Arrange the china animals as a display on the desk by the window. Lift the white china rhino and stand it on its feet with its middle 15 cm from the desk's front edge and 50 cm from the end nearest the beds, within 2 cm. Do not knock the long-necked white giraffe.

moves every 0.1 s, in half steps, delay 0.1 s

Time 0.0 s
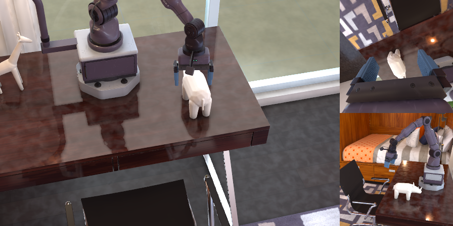C547 R523812575502599484400501496094e471727624

hold
R491496493499500504500
R475492484494502513500
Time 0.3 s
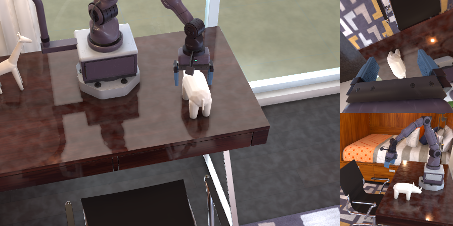C547 R522811575501599484400500496094e471727624

R457488472491502522500
R444484464490502530500
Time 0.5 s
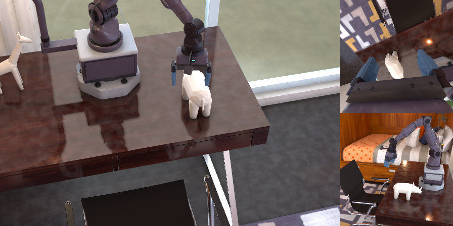C547 R517810572493598480400492497094e471727625

R435480457489504534500
R433478456487504534500
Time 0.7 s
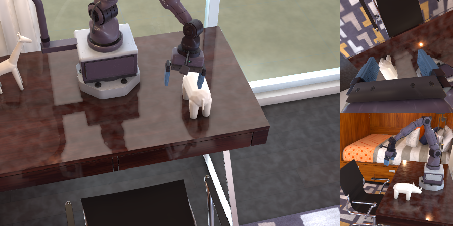C547 R510808567481595477402480499094e471727624

R435478457487502534500
R439480461489502532500
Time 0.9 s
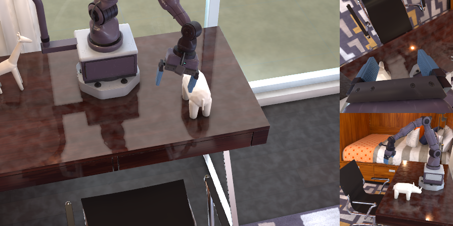C547 R503806563469591472405467501094e471727624

R455484469490502528500
R473490482493500519500
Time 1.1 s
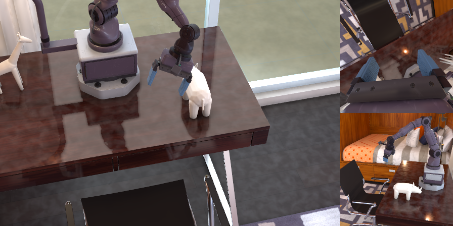C547 R498804559459586469409458503094e472728623

R487496492496500513500
R491498495
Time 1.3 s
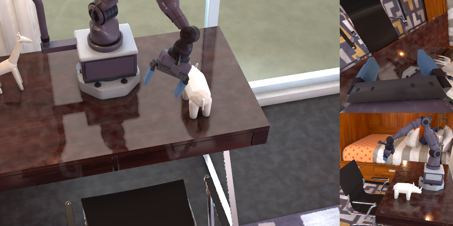C547 R496803558455583468412453504094e473728623

R495498497499500504500
hold
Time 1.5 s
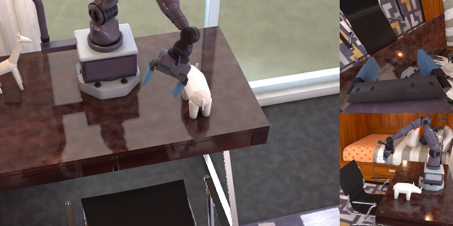C547 R496803558453582468412452504094e473728623

hold
R502502502500502498500
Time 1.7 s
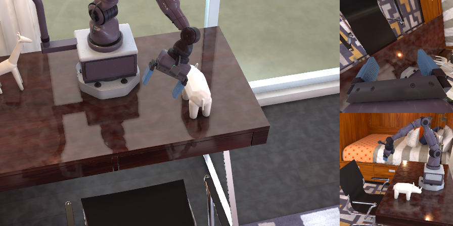C547 R496803558453582467413452504094e473728623

R503506508499506492500
R506510513498512484500
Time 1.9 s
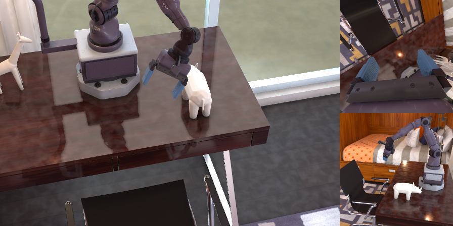C547 R496804558454583468412454506094e473728623

R507512519495518479500
R510514523494524475500
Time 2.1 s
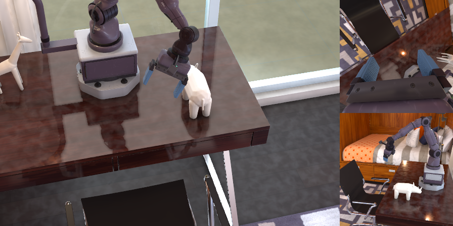C547 R497805560459586469409461513094e472727624

R510516525496526474500
R510518525498526472500
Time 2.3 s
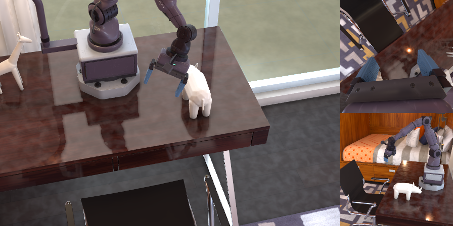C547 R498807563465589472407470522094e470726625

R510518525498526472500
R510516525498528474500
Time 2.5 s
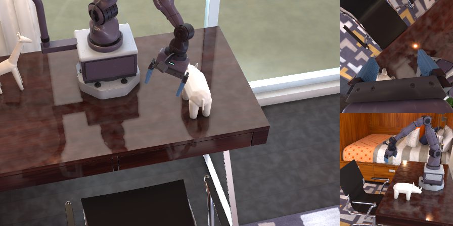C547 R499809566472592474407481532094e469725626

R510516527500528476500
R512518526500528476500
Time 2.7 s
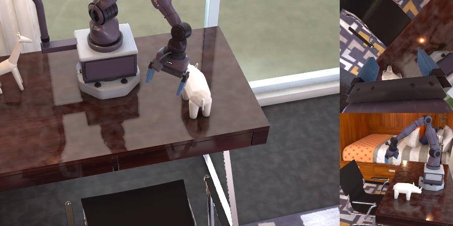C547 R500810568478595476410489542094e468725627

R512518524502530475500
R510518525502530475500
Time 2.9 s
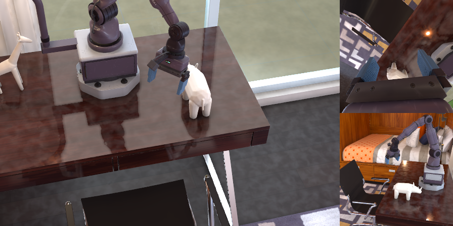C547 R501812571484596479414497552094e467724628

R510516527502530475500
R510516527505530477500
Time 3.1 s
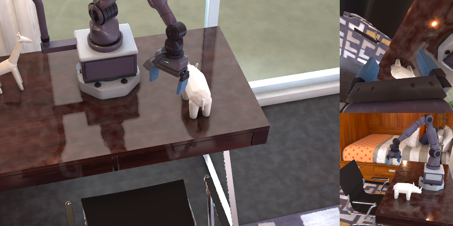C547 R502814574491598481421505561094e465724629

R510516525507530477500
R510516525507530479500
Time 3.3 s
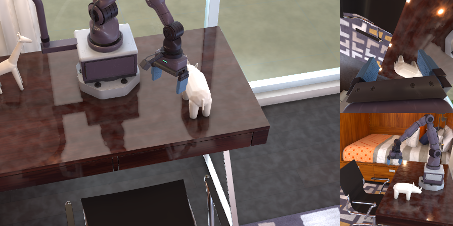C547 R504816577498599484429510570094e464723629

R510516527507530479500
R512516526509530478500
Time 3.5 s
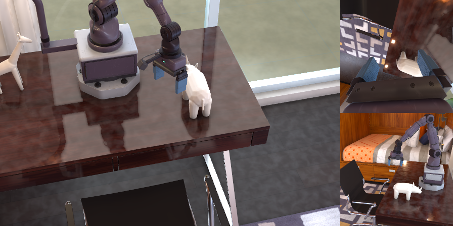C547 R505818580504599486439513578094e463723630

R512516524511530480500
R510518525511530480500
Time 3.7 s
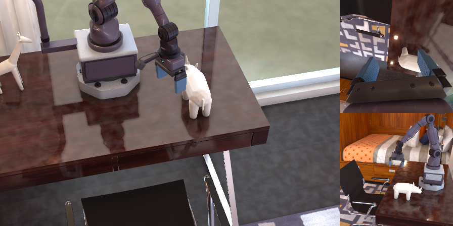C547 R506820582510599489449514585094e463723630

R510518525511530480500
R510516525511532482500
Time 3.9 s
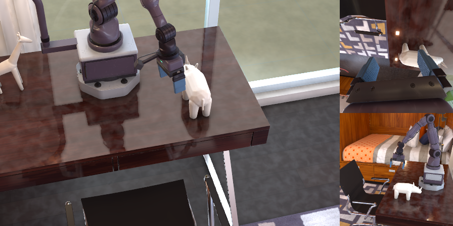C547 R507822585516598492460514591094e462723630

R510514523514532484500
R510514523516530483500
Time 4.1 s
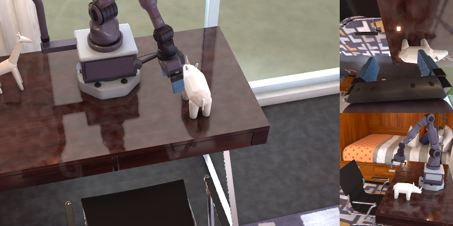C547 R508823588522597494473512596094e462723630

R512516523516530483500
R512516524516530483500
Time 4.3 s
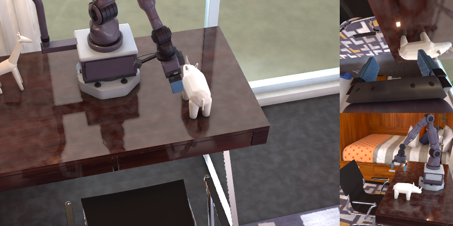C547 R509825590527596497485507599094e462723629

R510516523516530485500
R509516521518530485500
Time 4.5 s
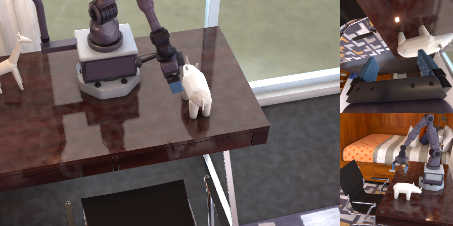C547 R511827593533595499496502600094e462723628

R509516521518530485500
R509514521518530487500e505504491
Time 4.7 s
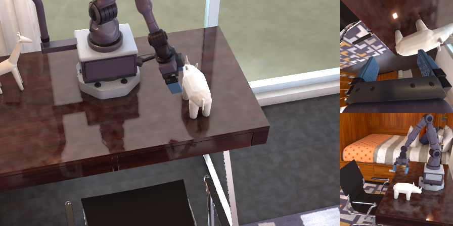C547 R512828595538592502508495600094e461723626

R509514521521530489500
R511514521522530486500
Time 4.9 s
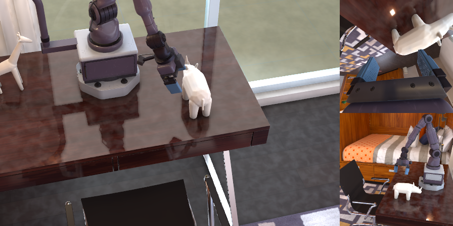C547 R513830597542591504519487597094e462724625

R509514519523530488500
R509514517523528488500
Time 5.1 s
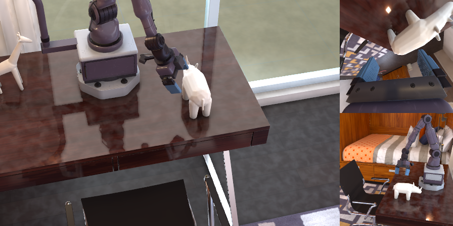C547 R514832599547588506529478593094e462725623

R509514517523528490500
R509514517523528490500
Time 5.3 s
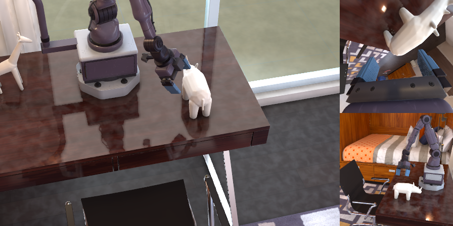C547 R515833601551586509538469587094e463726621

R508514515525528492500
R508512513525528492500
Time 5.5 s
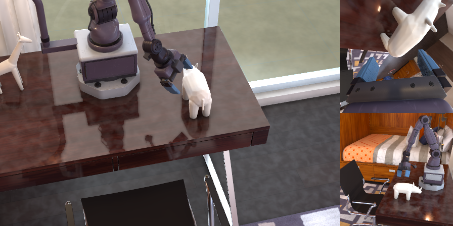C547 R516835603555583511545460579094e463727618

R508512513525528492500
R508514513525528494500
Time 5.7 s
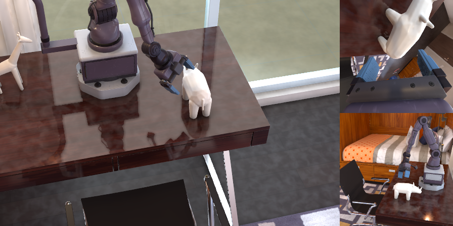C547 R516836604558580513552451570094e464728615

R508514511526528496500
R508512511526526496500
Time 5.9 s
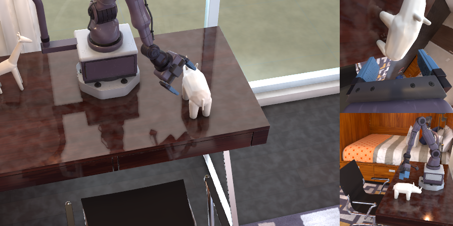C547 R517838605561578514558444559094e465730613

R507512509528526496500
R507512509528526496500
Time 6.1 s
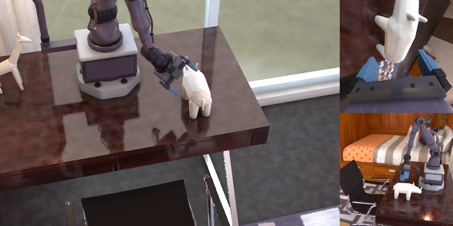C547 R518839607564575516563438547094e466731610

R505510505526526498500
R505510505524524500500
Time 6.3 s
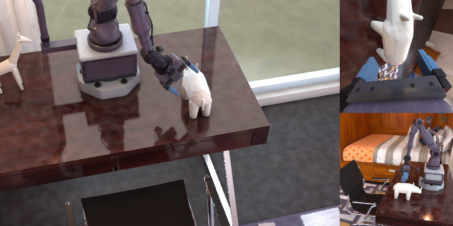C547 R519840607566573517566433534094e466733608

R505508503518518501500
R504506501512512500500
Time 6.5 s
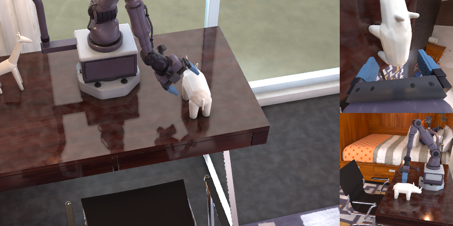C547 R519841608567572517568431524094e467734607

R502504500508508501500
hold
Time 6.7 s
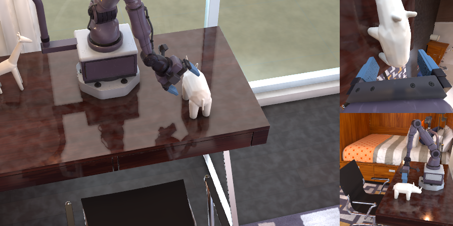C547 R520842608567572517569430519094e467734606

R500500500
R500500500500500500500
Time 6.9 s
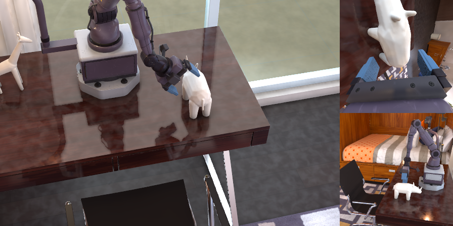C547 R520842608567572517570431518094e467734606

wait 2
R513516508500498500500
R526532514
R532538513500498500500
